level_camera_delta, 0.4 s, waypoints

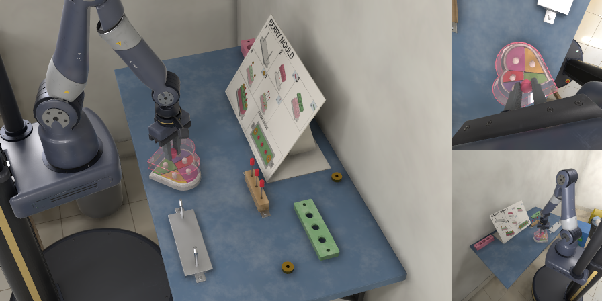R -176 1179 1200, -1 100 0, -68 -1 -74, 22. Base. Camera 2063, -2 70 71, 100 3 0

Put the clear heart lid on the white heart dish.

R500510500500500500478 B500500500
